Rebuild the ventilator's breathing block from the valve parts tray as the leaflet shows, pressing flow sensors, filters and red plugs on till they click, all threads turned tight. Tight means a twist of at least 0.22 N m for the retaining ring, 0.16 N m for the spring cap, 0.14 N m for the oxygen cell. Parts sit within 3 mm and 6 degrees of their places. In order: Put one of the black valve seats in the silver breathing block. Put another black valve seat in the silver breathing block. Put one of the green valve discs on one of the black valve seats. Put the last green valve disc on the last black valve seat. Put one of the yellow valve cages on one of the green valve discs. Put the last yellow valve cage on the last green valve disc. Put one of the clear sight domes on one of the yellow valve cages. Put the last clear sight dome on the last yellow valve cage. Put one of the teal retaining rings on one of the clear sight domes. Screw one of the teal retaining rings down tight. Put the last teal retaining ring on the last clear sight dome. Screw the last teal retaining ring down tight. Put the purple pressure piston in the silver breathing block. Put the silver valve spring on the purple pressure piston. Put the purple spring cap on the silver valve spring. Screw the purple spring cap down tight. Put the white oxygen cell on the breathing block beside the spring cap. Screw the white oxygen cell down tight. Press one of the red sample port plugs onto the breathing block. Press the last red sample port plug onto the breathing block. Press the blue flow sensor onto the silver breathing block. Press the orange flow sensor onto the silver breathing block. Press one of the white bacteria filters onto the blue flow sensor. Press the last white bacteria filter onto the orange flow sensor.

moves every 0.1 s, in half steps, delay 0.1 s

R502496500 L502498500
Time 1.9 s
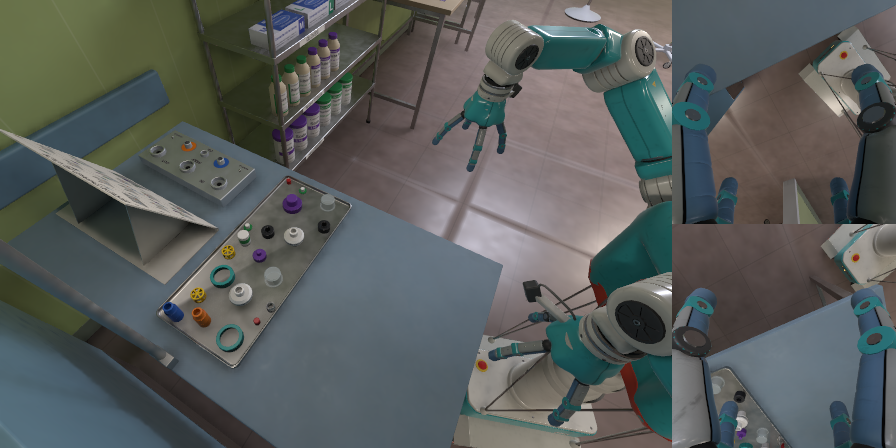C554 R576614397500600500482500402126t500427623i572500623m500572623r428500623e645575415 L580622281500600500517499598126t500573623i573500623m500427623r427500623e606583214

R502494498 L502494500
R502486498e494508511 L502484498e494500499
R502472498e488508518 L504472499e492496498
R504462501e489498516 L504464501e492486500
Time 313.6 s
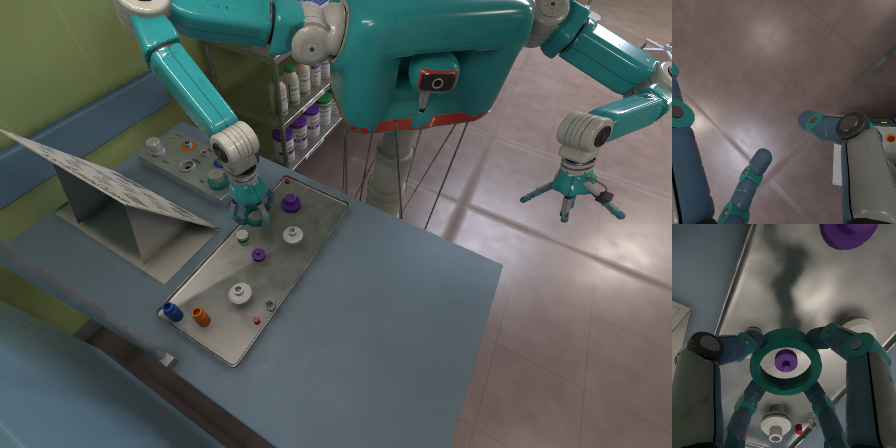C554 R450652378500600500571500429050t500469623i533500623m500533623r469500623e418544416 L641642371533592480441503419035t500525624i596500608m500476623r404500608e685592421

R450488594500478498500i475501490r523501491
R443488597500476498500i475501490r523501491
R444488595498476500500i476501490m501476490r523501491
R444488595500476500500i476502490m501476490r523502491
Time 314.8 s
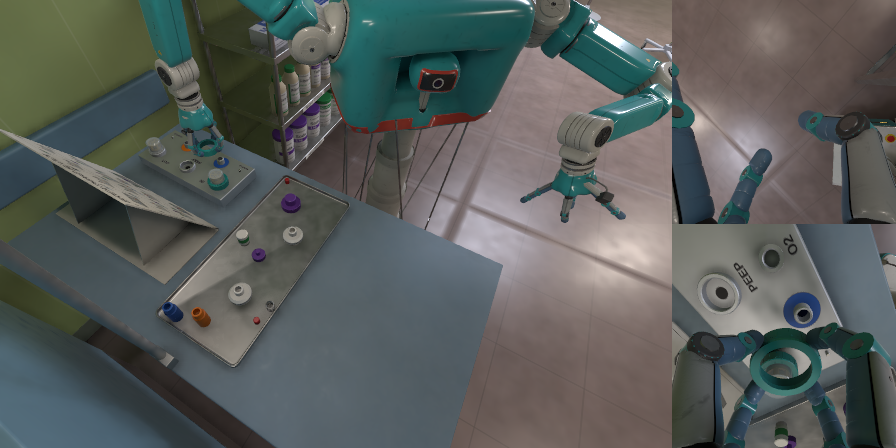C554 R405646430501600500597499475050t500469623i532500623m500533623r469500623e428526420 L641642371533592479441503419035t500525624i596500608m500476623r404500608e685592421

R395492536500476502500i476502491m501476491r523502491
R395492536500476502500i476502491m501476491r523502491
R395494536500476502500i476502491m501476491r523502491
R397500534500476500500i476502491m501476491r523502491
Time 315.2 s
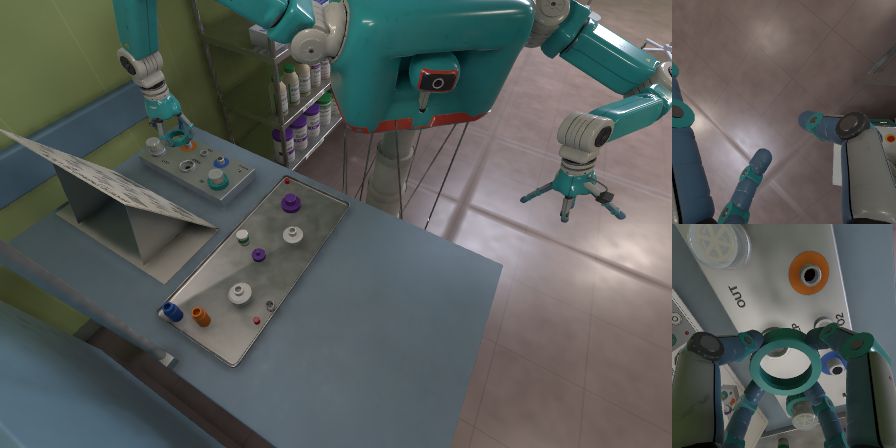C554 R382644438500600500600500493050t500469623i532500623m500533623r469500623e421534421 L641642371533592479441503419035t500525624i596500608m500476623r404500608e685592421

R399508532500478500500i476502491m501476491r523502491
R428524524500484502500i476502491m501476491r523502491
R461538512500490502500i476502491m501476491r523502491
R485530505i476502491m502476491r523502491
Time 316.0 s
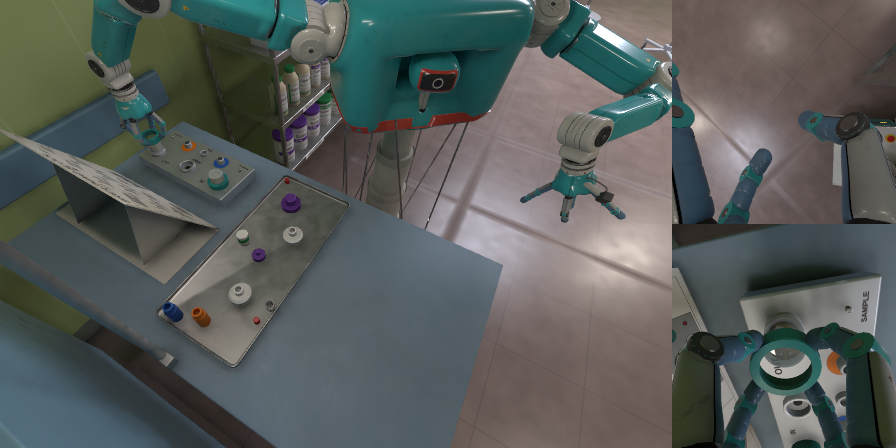C554 R364651444500600500600500508050t500469623i532500623m500533623r469500623e413549424 L641642371533592479441503419035t500525624i596500608m500476623r404500608e685592421

R498500502i476503491m502476491r523503491
R496504501i476503491m502476491r523503491
R498506502i476503491m502476491r523503491
R500508502i476503491m502476491r523503491
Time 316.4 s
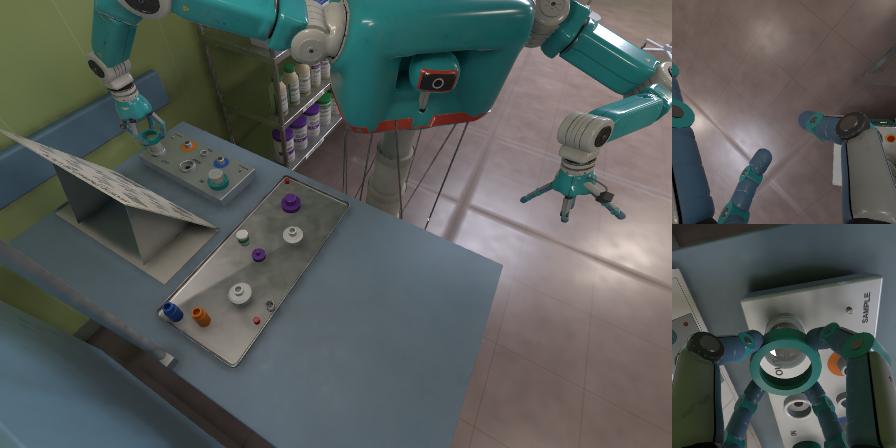C554 R363652444500600500600500508050t500469623i532500623m500533623r469500623e413550424 L641642371533592479441503419035t500525624i596500608m500476623r404500608e685592421

R500510500i476503491m502476491r523503491
R500510500i476503491m502476491r523503491
R500508500i476503491m502476491r523503491
R500508500i476503491m502476491r523503491
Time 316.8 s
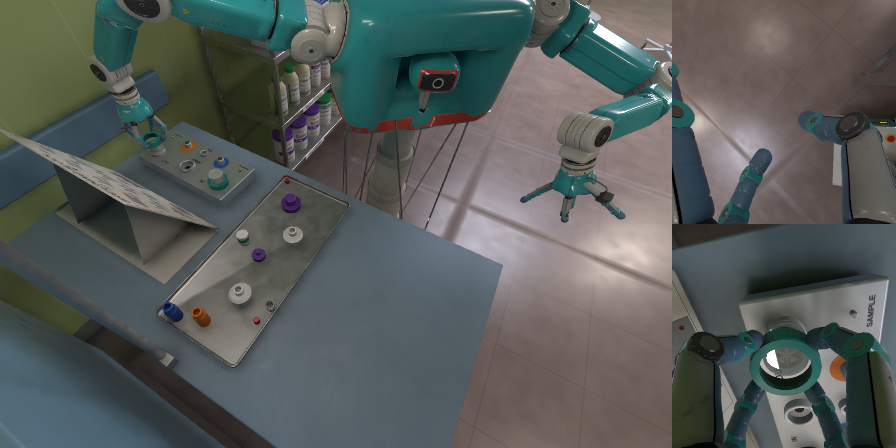C554 R363654444500600500600500508050t500469623i532500623m500533623r469500623e412552425 L641642371533592479441503419035t500525624i596500608m500476623r404500608e685592421

R500508500i476503491m502476491r523503491
R500508502i476503491m502476491r523503491
R500508502i476503491m502476491r523503491
R500508502i476503491m502476491r523503491
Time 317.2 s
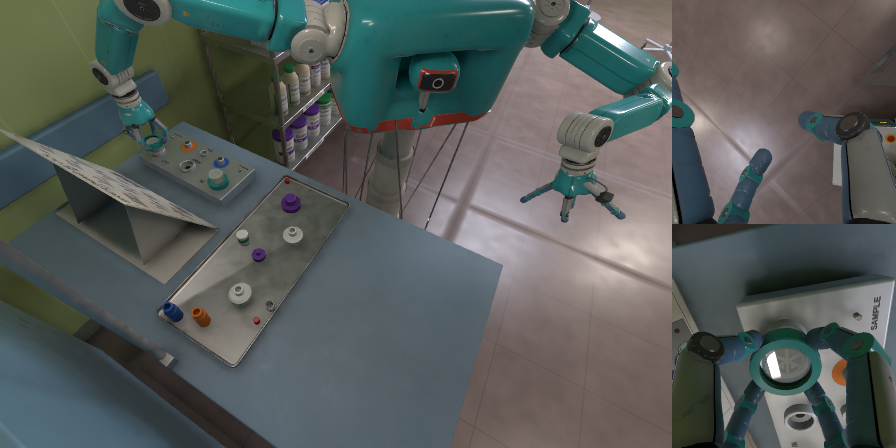C554 R363657444500600500600500508050t500469623i532500623m500533623r469500623e411553425 L641642371533592479441503419035t500525624i596500608m500476623r404500608e685592421

R500510500i476503491m502476491r523503491
R500510500i476503491m502476491r523503491
R500510500i476503491m502476491r523503491
R500508500i476503491m502476491r523503491
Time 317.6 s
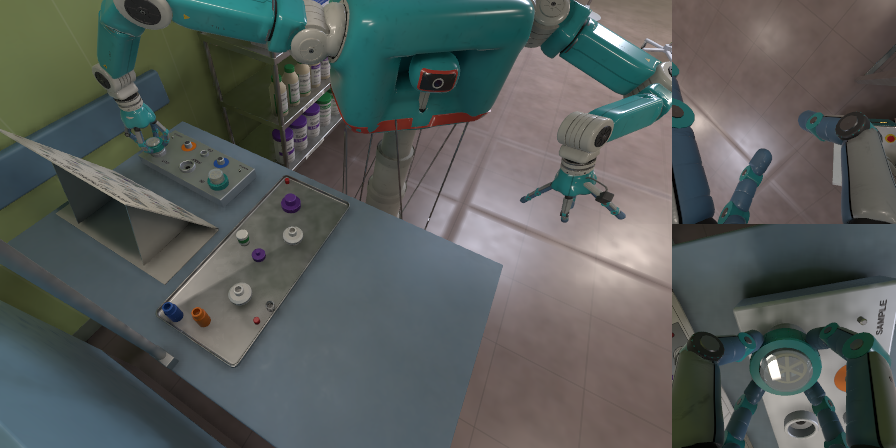C554 R363659444500600500600500508050t500469623i532500623m500533623r469500623e411555425 L641642371533592479441503419035t500525624i596500608m500476623r404500608e685592421

R500508500i476503491m502476491r523503491
R500508500i476503491m502476491r523503491
R500506500i476503491m502476491r523503491
R500504500i476503491m502476491r523504491
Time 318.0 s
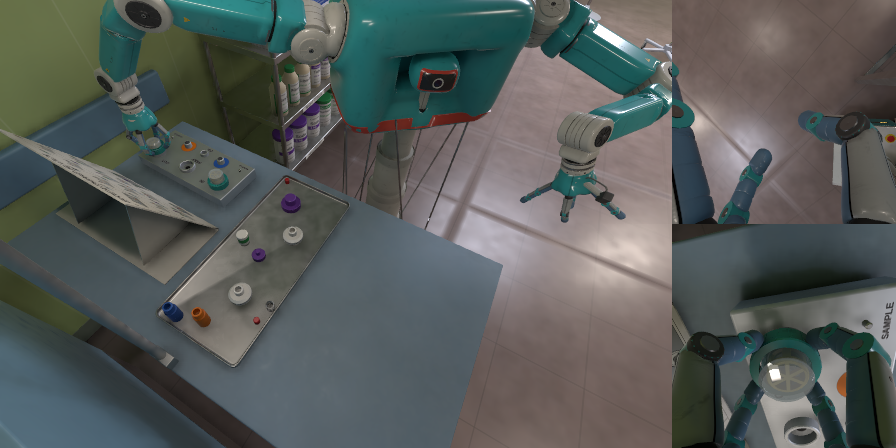C554 R363661444500600500600500508050t500469623i532500623m500533623r469500623e410556426 L641642371533592479441503419035t500525624i596500608m500476623r404500608e685592421

R500502500i476504491m502476491r522504491
R500502500t500515495i476504491m502476491r522504492
Ri476504491m502476491r522504491
R500498500i476504491m502476491r522504492
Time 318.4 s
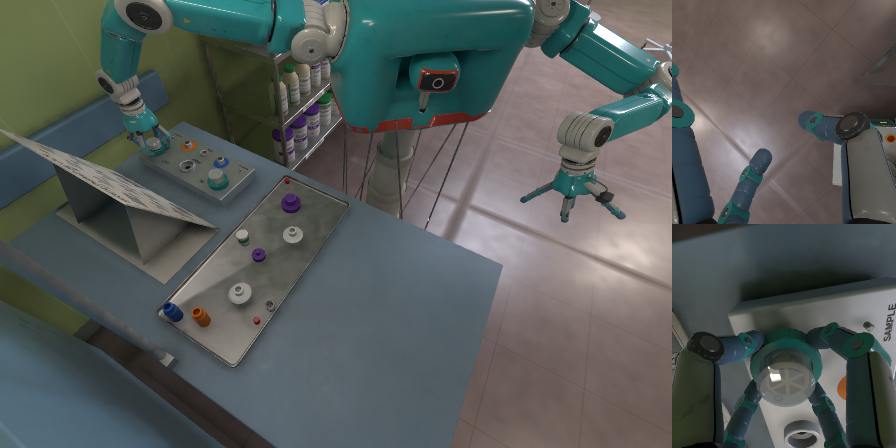C554 R363662444500600500600500508050t500470623i533500623m500533623r469500623e410557426 L641642371533592479441503419035t500525624i596500608m500476623r404500608e685592421

Ri476504491m502476491r522504492
Ri476504491m502476491r522504492
Ri476504491m502476491r522504492
Rt500514495i476504491m502476491r522504492
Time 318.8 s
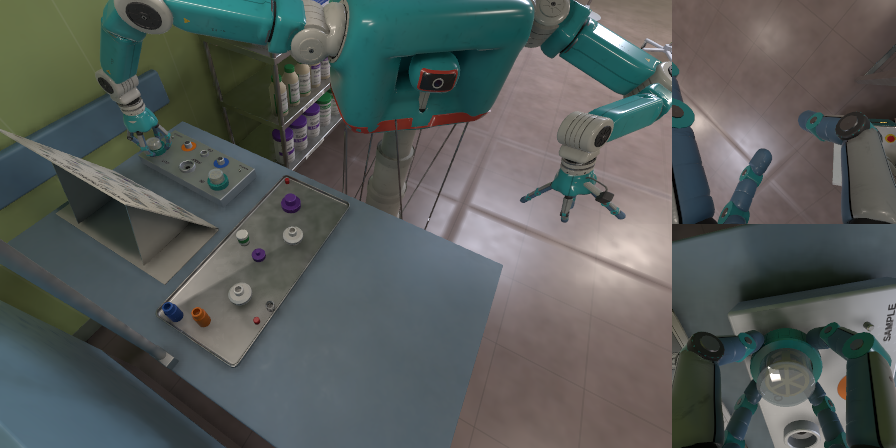C554 R363662444500600500600500508050t500470623i533500623m500533623r469500623e410557426 L641642371533592479441503419035t500525624i596500608m500476623r404500608e685592421

Ri476504491m502476491r522504492
Ri476504491m502476491r522504492
R500498500500526500500i476504491m502476491r522504492
R500500500500566500500i476504491m502476491r522504492
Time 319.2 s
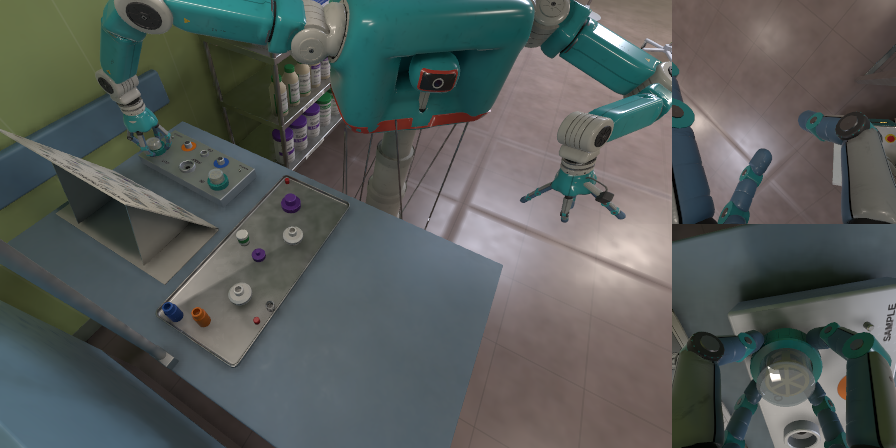C554 R363662444500600500600500506050t500470623i533500623m500533623r469500623e410557426 L641642371533592479441503419035t500525624i596500608m500476623r404500608e685592421

R500500502500592500500i476504491m502476491r522504492
R500498502500600498500i476504491m503476491r522504492
R500500502500600498500i476504491m503476491r522504492
R500500502500600498500i476504491m503475490r522504492
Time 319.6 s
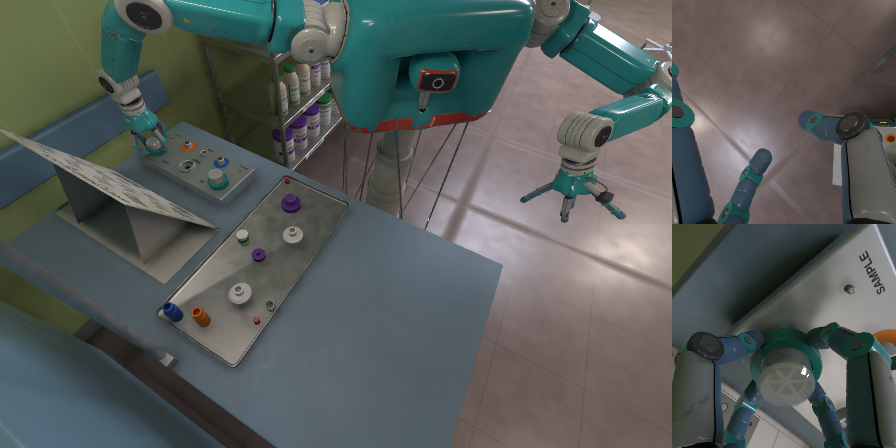C554 R363662445500600500582500443050t500470623i533500623m500533623r469500623e410557426 L641642371533592479441503419035t500525624i596500608m500476623r404500608e685592421

R500498500502600498500i476504491m503476491r521504492
R500498500502602498500i476504491m503476491r521504492
R500500500500602500500i476504491m503475491r521504492
R502498500500600500500i476504491m503475490r521504492
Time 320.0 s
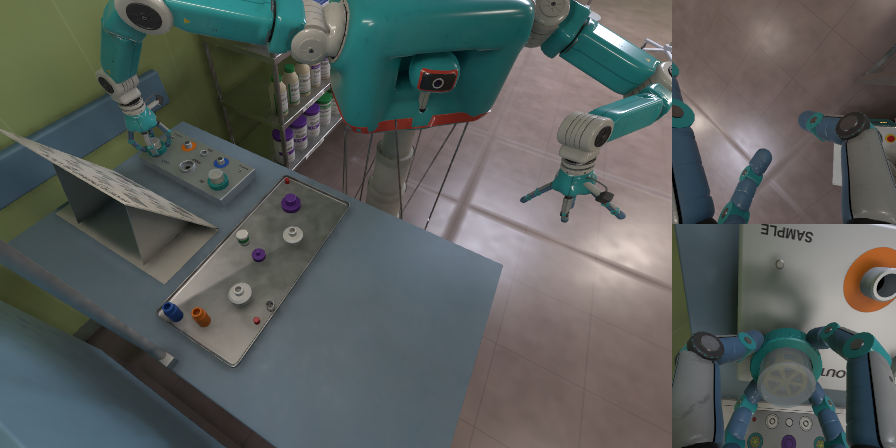C554 R363662445500600500521500402050t500470623i533500623m500533623r469500623e410557426 L641642371533592479441503419035t500525624i596500608m500476623r404500608e685592421

R502498500500600498500i476504491m503475490r521505492
R500500500500600498500i475504490m503475490r521505492
R500498500502600498500i475505490m503475490r521505492
R502498500502602498500i476505491m503476491r521505492
